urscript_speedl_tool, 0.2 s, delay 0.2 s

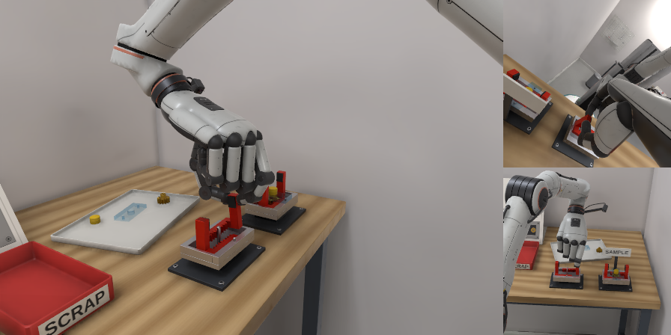R -27 217 514, 9 99 -11, 86 -13 -49, 2, tips 24 50 154, 26 81 156, 9 64 89, -15 61 79, -31 59 73. Camera 299, 0 28 96, 100 0 0

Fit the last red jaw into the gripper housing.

speedl(in_tool([0.000, -0.002, 0.007, 0.00, 0.00, 0.00]), a=5)
rq_move(255)
set_thumb([0.000, 0.000, 0.000])
set_index([0.000, 0.000, 0.000])
set_middle([0.000, 0.000, 0.000])
set_ring([0.000, 0.000, 0.000])
set_little([0.000, 0.000, 0.000])
